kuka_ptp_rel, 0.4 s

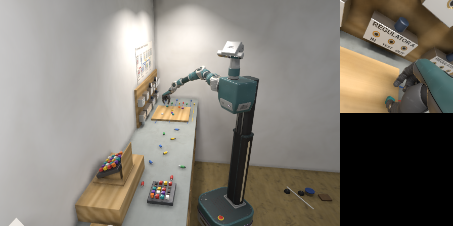R joints 79 106 -118 58 127 -24 -16, 200 -816 70, 0 1 -100, 65 -76 -1, 17, tips 15 25 124, 15 69 125, 7 43 75, -10 40 66, -21 39 60. Torso joints 776. Base. Camera 1042 1192 866, -37 -84 -39, -91 40 0

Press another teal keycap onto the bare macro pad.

PTP_REL {A1 -0.04, A2 0.04, A3 0.05, A4 0.05, A5 -0.05, A6 0.02, A7 0.03}
GRIP(16.6)
SET_base({forward -7.7, left -12.2, turn_left 0.01})
